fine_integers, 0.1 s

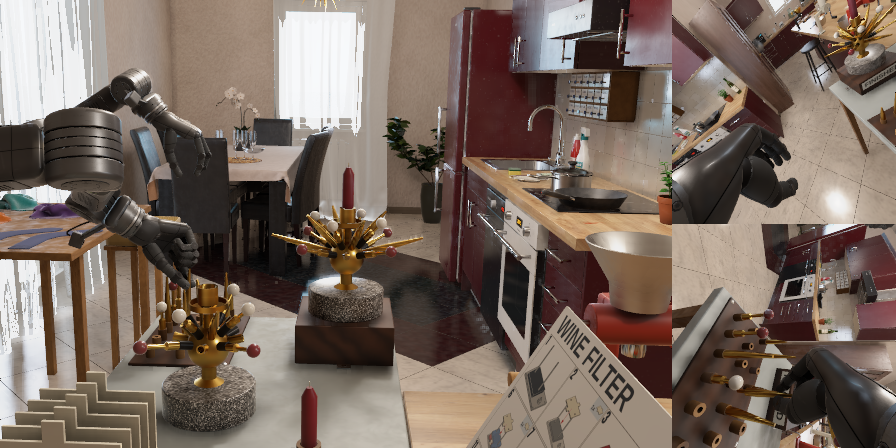R 464 -29 1029, 50 -41 -77, 63 78 0, 0, tips 15 36 125, 17 54 126, 7 44 66, -10 41 58, -21 40 53. L 490 334 1183, 9 -2 -100, -98 18 -9, 26, tips 15 -26 125, 21 -67 125, 4 -67 125, -12 -67 122, -28 -70 109. Base. Camera 397 -1275 1391, 26 94 -20, 96 -26 2
46391,-2939,102893,8248,23266,-3049,0,1477,3573,12450,1687,5385,12631,670,4398,6578,-968,4118,5828,-2150,4029,5285,49009,33393,118348,-19777,23645,-1092,2577,1517,-2645,12453,2094,-6715,12544,387,-6729,12495,-1240,-6740,12166,-2759,-6969,10917,0,0,0

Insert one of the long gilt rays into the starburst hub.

46996,-2225,106491,7441,23488,-3981,0,1593,4547,12160,1813,4428,12322,669,4394,6487,-1019,4197,5714,-2142,4108,5192,48993,33373,118314,-19773,23631,-1108,2549,1520,-2651,12456,2091,-6710,12471,315,-6734,12541,-1243,-6734,12169,-2753,-6958,10916,-4,8,-1
